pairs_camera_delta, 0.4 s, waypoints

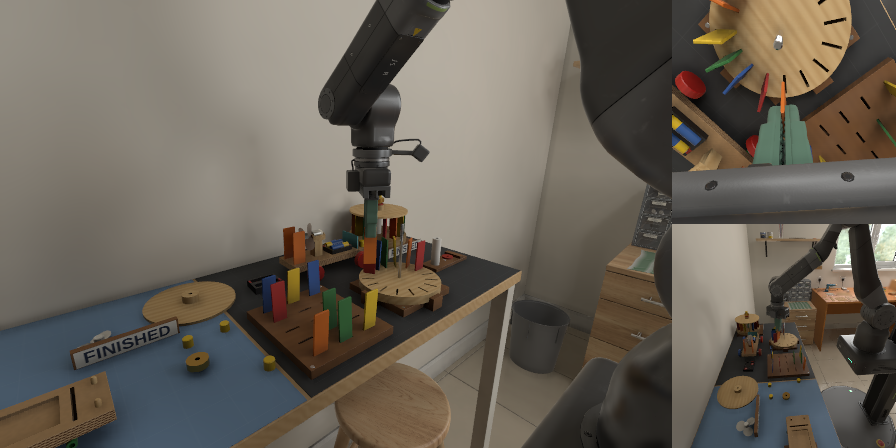R 65 12 637, 1 96 27, 7 27 -96, 2. Base. Camera 1117, 0 -96 -28

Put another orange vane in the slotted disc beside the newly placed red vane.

position x=+0 y=+22 z=+6 rotation rx=+0.3 ry=+0.2 rz=+0.4 grip=-2 | base forward=+0 left=+0 turn_left=+0.0
